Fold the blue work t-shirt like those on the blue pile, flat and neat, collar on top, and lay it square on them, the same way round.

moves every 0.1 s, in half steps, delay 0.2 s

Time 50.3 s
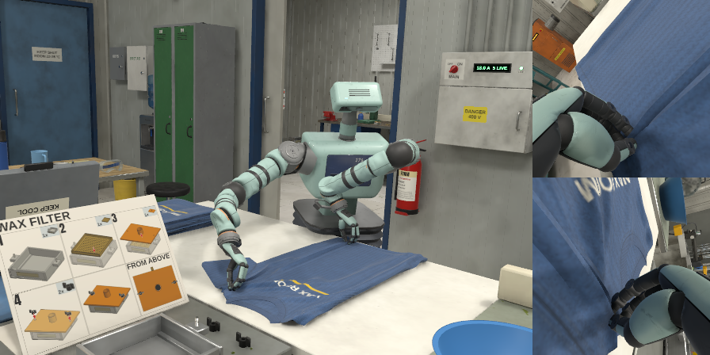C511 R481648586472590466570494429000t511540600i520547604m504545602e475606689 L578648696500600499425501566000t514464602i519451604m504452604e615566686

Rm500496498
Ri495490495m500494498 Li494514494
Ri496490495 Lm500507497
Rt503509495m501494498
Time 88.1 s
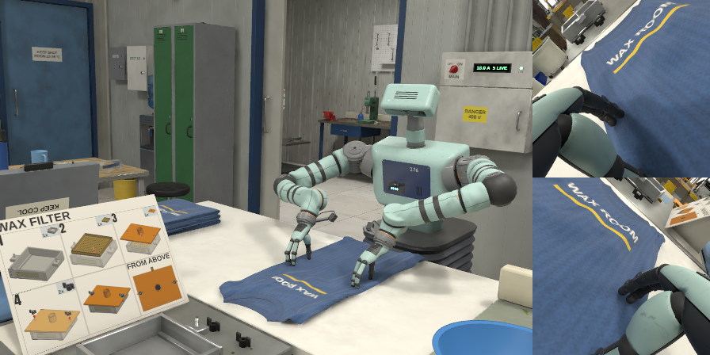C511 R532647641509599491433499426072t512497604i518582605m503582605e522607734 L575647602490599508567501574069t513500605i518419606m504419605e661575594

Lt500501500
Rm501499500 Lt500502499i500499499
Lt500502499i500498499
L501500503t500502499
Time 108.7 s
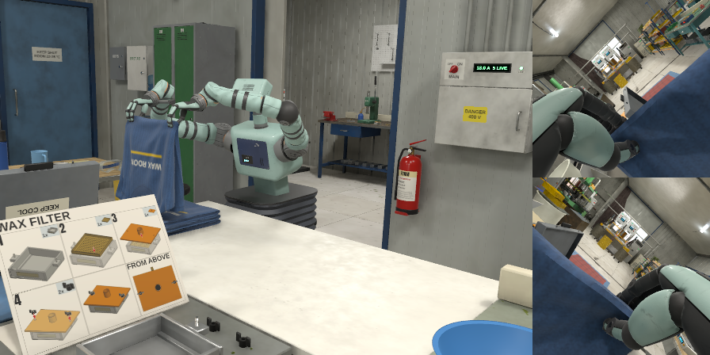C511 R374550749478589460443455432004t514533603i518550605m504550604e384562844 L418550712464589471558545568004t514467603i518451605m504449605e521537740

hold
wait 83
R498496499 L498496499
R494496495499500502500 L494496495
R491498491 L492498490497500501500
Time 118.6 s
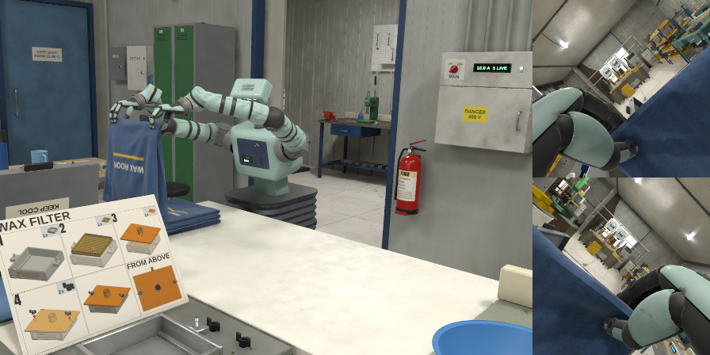C511 R360551735470584455445446436004t514533603i518551605m504550604e390562835 L404551696460584464556554563004t514467603i518451605m504449605e507544742

R488516488497500503500 L489516486494500504500
R492520490497500503500 L492520490496500505500
R493520492497500503500 L493522490497500503500
R495518496497500503500 L494518493497500503500
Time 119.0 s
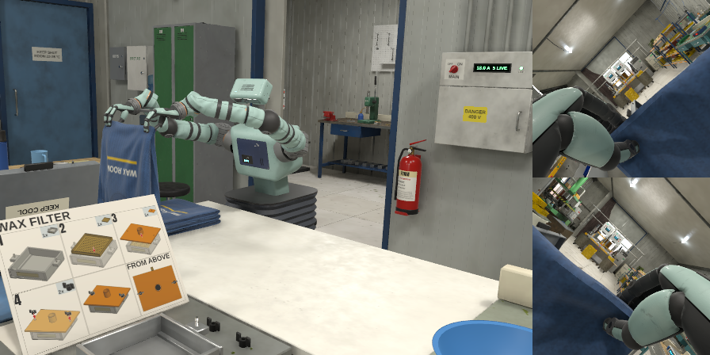C511 R357555731468582453445444438004t514533603i518551605m504550604e391563834 L401554693458582462555557562004t514466603i518451605m504449605e504546742

R497514497 L495516496
R498512499499500502500 L496512498
R500510500 L499508502499500502500
R505506504 L504506506
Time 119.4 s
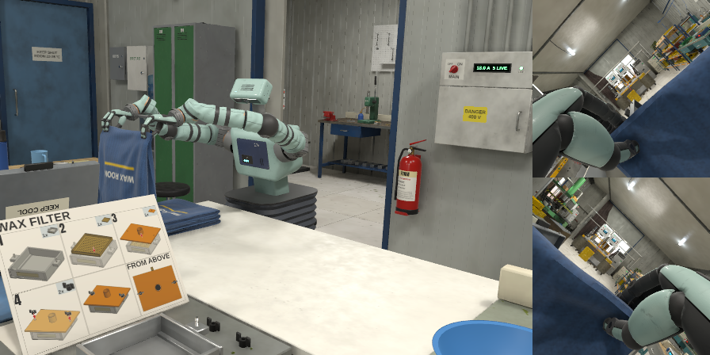C511 R355560729467581452446442439004t514533603i518551605m504551604e391567833 L399560690456581461554558561004t514466603i518451605m504449605e503550741

R508506510 L509506509
R511508514501500498500 L512508512501500498500
R512512517 L515512516
R515516520503500499500 L516516518503500497500
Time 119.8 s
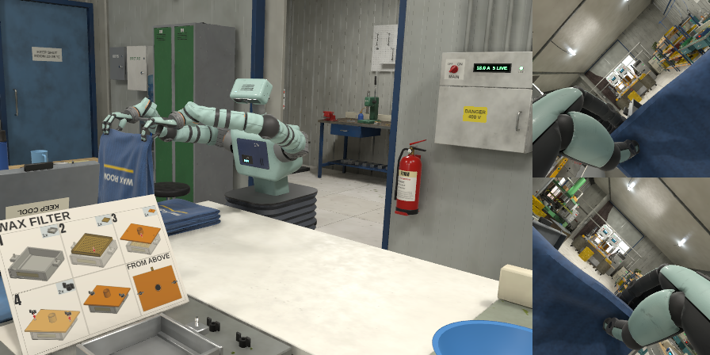C511 R356562730467581452446442439004t514533603i518551605m504551604e390568834 L400561691456581461553559561004t514466603i518451605m504449605e504551740

R519518522503500497500 L519520522503500497500
R521522525504500495500e486514520 L521524525503500497500
R523526526 L523526526503500497500
R524530529503500497500 L526528530504500495500
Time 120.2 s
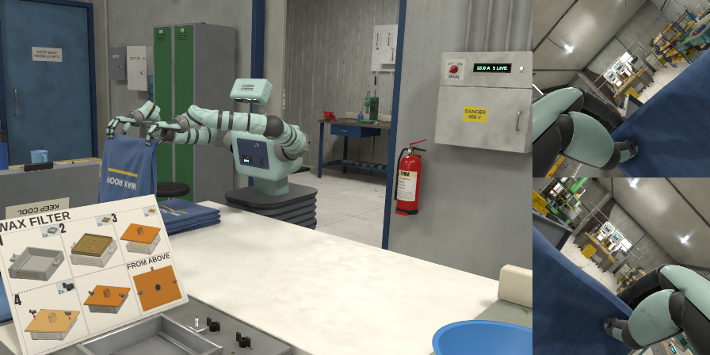C511 R359566734468583453445444438004t514533603i518551605m504551604e387572837 L403566695458582462555556562004t514466603i518451605m504449605e508551738

R525532531504500495500 L528530530504500495500
R528532530505500494500 L525532531504500495500
R528532530507500494500 L526532530506500496500
R526532530506500496500 L526532530506500496500
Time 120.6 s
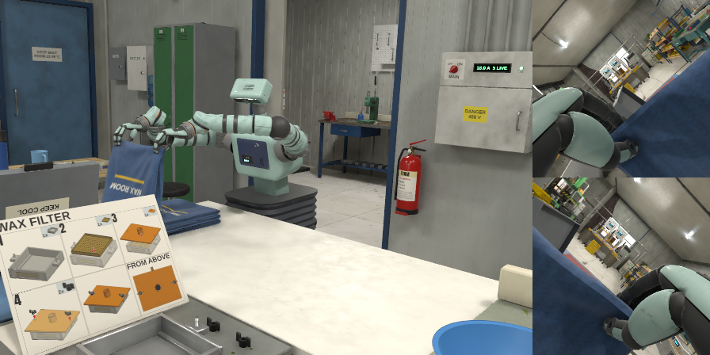C511 R365574740470585456444447437004t514533603i518551605m504551604e383576843 L409574701460585465556553564004t514466603i518451605m504449605e514551736

R526532530504500495500 L528532530504500495500
R527532532504500495500 L528532530505500494500
R527530532507500494500 L525532531507500494500
R526530530507500494500 L525532531507500494500
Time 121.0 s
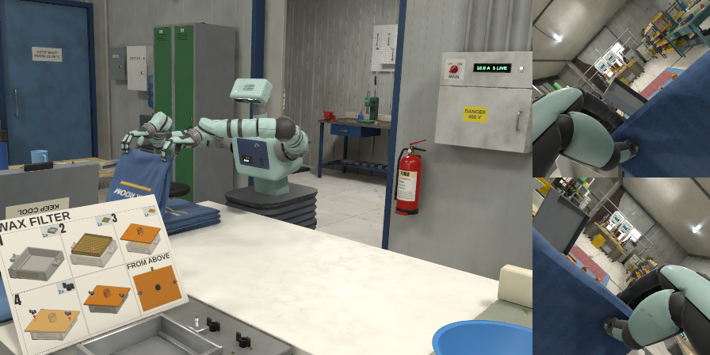C511 R370582746473587459442452435004t514533603i518551605m504550604e381581847 L414582707463587468557549566004t514467603i518451605m504449605e519552734

R526532530507498494500 L526532530507500494500
R526532530507500494500e494510517 L527532528507500494500
R526530530507500494500 L526532530507500494500
R526532530507500494500 L525532531505500494500
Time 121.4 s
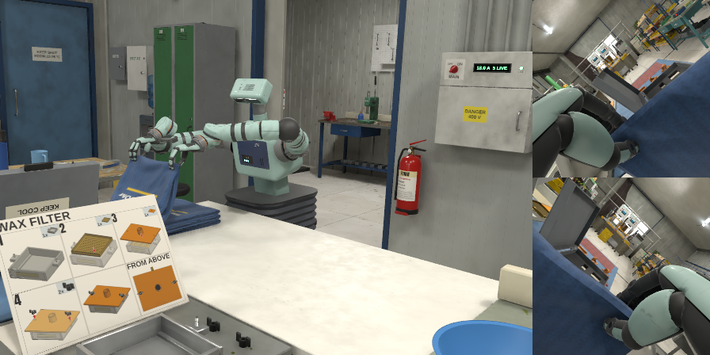C511 R376590752477590463440457432004t514533603i518550605m504550604e379586852 L420590714466590472559543568004t514467603i518451605m504449605e523553733

R526532530508500493500 L526532530506500492500
R525532531508500493500 L526530530508500493500
R525532531507500494500 L526530530507502494500
R526530530507500494500 L528532530507500494500
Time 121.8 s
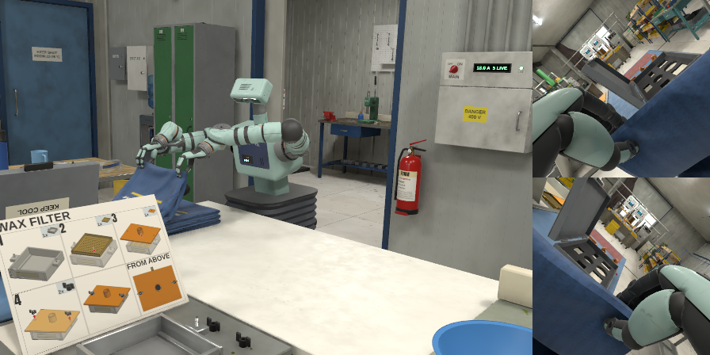C511 R382597759481593468438463430004t514533603i518550605m504550604e378588855 L425598720471593477561537570004t514467603i518451605m504449605e526553733

R528530530507500494500 L528532530507500494500
R528532530507500494500 L526530530507500494500
R526530530507500494500 L525530531507500494500
R526530530507500494500t501514494 L525532531505500494500
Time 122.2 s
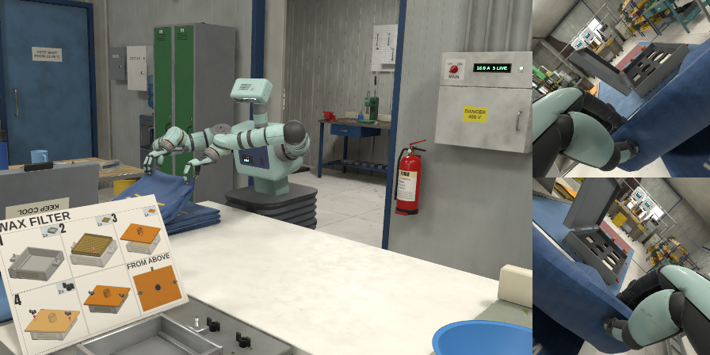C511 R387605765485595472437469429004t514533603i518550605m504550604e377592859 L431605727474595481563531571004t514467603i518451605m504450605e528555732

R526530530507500494500i499490496 L526530530505500494500
R526530530507500494500 L526528530507500494500
R524526529507500494500 L525528527507500494500
R521524525505500494500m500495499 L521524525504500495500
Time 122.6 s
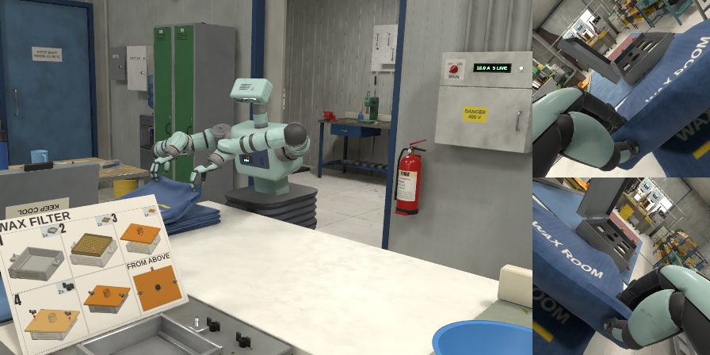C511 R393613772489597477436475427004t514533603i518550605m504550604e377595862 L437613733478597486564525573004t514467603i518451605m504450605e529557731

R520522523504500495500 L519520522504500495500
R518516519503500497500 L516516518504500495500
R513512515503500497500 L515514516503500497500
R510510511503500497500t501515494 L511510514503500497500
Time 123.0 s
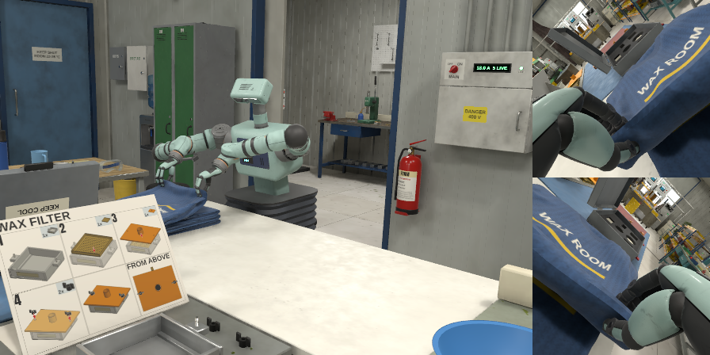C511 R398619777492598480435480427004t514533603i518550604m504549604e377597865 L441619738482598489565520574004t514467603i518451605m504450605e530558731

R509506509 L508506510
R506502507i499490496
R503498503
hold
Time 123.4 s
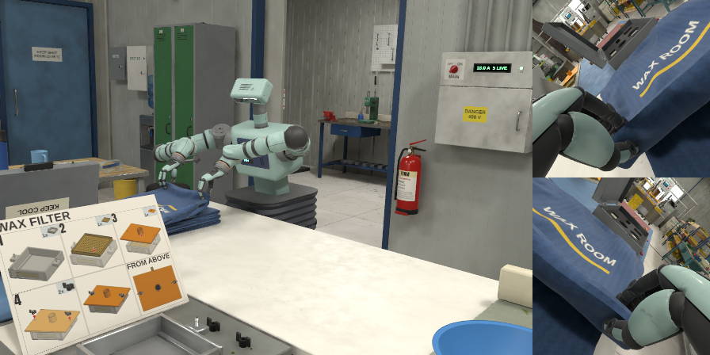C511 R400621779494598482435482426004t514532603i518550604m504549604e377599866 L443621740483598491565518574004t514467603i518451605m504450605e530559731

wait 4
R503498503 L505498504
R506498507503500499500 L506500505503500499500
R507500508 L507502508
R509502509503500497500 L509502509503500499500
